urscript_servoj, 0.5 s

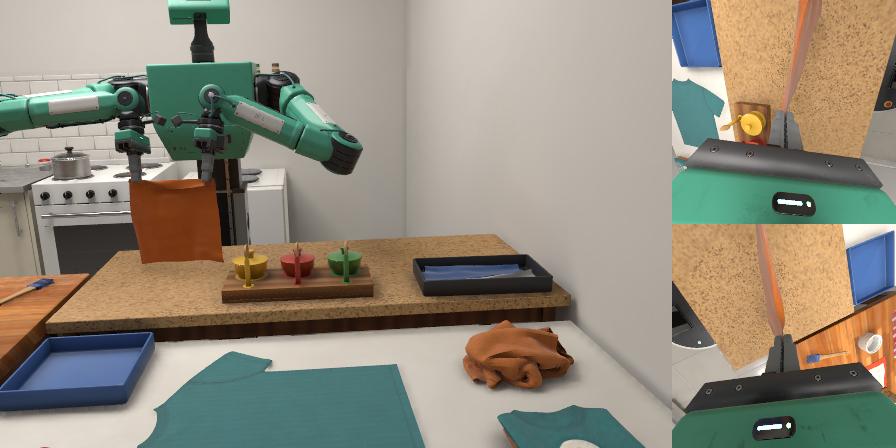R joints 84 47 -84 140 -110 91 12, 428 -148 251, 31 7 -95, 94 -18 30, 2. L joints 63 26 -63 128 61 -109 166, 463 44 251, 28 -12 -95, -94 18 -30, 2. Torso joints 752. Base. Camera 2007 298 503, -97 5 -25, 6 100 -3
servoj([1.4581, 0.8232, -1.4623, 2.4459, -1.9257, 1.5908, 0.2064]) # right
rq_move(251) # right
servoj([1.1054, 0.4469, -1.1012, 2.2293, 1.0603, -1.8940, 2.8952]) # left
rq_move(251) # left
set_torso([0.752])
set_base([0.000, 0.000, 0.0000])

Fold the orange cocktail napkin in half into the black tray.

servoj([1.5199, 0.5779, -1.4539, 2.4620, -1.8764, 1.7166, 0.5118]) # right
rq_move(255) # right
servoj([1.1688, 0.6306, -1.0816, 2.3617, 1.1839, -1.8339, 2.8425]) # left
rq_move(255) # left
set_base([0.000, 0.000, -0.0001])
